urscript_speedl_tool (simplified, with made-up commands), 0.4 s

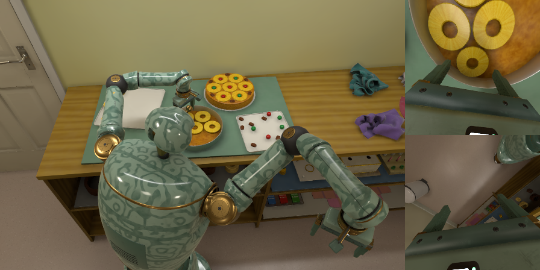R 359 812 317, 1 100 1, -86 0 51, 110. L -106 1015 1064, -1 100 0, -67 0 -74, 96. Base. Camera 1078, -1 75 67, 100 2 0

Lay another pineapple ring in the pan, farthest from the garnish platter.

right: speedl(in_tool([0.000, 0.000, 0.000, 0.00, 0.00, 0.00]), a=5)
right: rq_move(0)
left: speedl(in_tool([-0.132, 0.064, -0.128, 0.00, 0.01, -0.10]), a=5)
left: rq_move(31)
set_base([0.000, 0.000, 0.000])
